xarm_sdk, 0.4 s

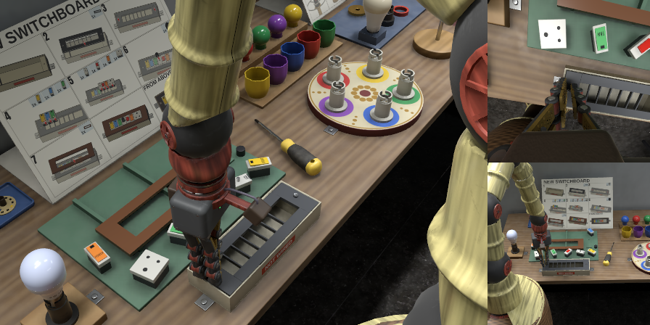R 424 -83 841, 0 0 -100, 31 -95 0, 7. Camera 27 243 1533, 51 -52 -68, -72 -69 -1
arm.set_servo_cartesian([424.0, -82.9, 841.1, 180.0, 0.0, 18.0])
arm.set_gripper_position(47)

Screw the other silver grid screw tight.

arm.set_servo_cartesian([423.2, -88.4, 840.7, 179.9, -0.1, -34.8])
arm.set_gripper_position(33)
